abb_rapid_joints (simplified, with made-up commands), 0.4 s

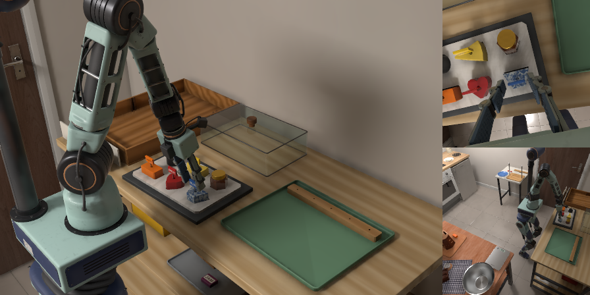R joints 43 14 58 147 -54 16 59, 362 62 90, 26 4 -96, 7 -100 -2, 50. Torso joints 396. Base. Camera -410 -1037 947, 55 68 -49, 76 -65 -5
MoveAbsJ [43.4,14.4,57.8,146.9,-54.1,16.3,59.5], v10, fine, tool0;
g_MoveTo 50.2;
Set_torso [396.1];
Set_base [0.0,0.0,0.0];

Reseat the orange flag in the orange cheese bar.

MoveAbsJ [63.7,12.3,79.9,145.5,-40.4,21.4,47.1], v300, fine, tool0;
Set_base [-0.1,0.2,0.0];
